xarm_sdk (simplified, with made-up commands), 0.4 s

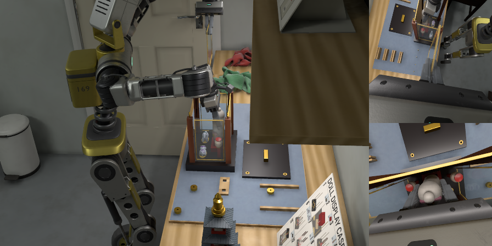R 425 -76 172, 25 -5 -97, -21 -98 0, 47. L 432 228 414, -12 -52 -84, -98 22 1, 3. Base. Camera 217 -1664 1186, 4 84 -54, 99 -8 -6
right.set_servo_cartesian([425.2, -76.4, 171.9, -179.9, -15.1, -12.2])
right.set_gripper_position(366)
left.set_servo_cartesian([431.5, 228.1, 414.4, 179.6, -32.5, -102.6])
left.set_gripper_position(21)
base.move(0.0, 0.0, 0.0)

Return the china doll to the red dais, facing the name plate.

right.set_servo_cartesian([425.1, -77.3, 159.8, -179.9, -15.0, -12.3])
right.set_gripper_position(328)
left.set_servo_cartesian([431.4, 228.0, 414.8, 179.6, -32.5, -102.6])
left.set_gripper_position(0)
